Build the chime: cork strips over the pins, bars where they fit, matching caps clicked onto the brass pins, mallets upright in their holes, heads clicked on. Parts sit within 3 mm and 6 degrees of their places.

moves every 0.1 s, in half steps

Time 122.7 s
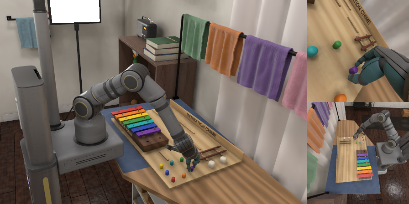C527 R546703497500600500568500573014t512521604i513558605m505536563e483596489

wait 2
Rt501502500i500498500
Rt501505500i500496500
Rt500505500
Ri500496500
Rt500503500i500496500
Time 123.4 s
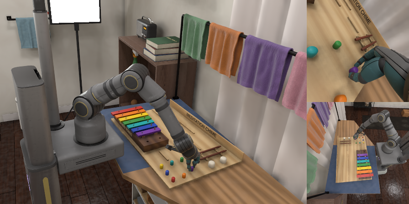C527 R546703497500600500568500573007t513525604i513554605m505536563e483596489

Rt500503500i500496500
Rt500503500i500495500
Rt500501500i500499500
Rt501504498i501495498m500500499
Rt501509497i502491497m500500497
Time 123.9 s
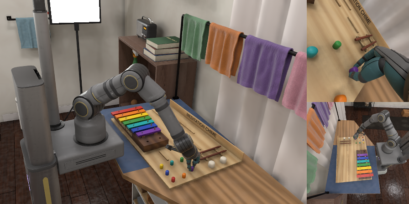C527 R546703497500600500568500573005t513527604i513551605m505536563e483596489

R500498500
R500486500m500500497
R500470500m500500497
R497448503500496500500
R493430513500490500500m500500497
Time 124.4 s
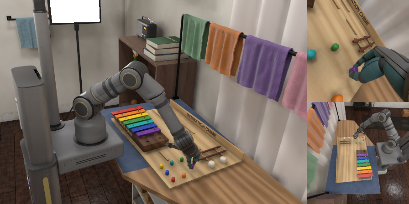C527 R546699497500600500568499573003t513527604i514550605m505537558e481593490

R480418532500480500500
R466414553500474500500
R451422574500468502500m500500498
R440434590500466502500
R435450601500462502500
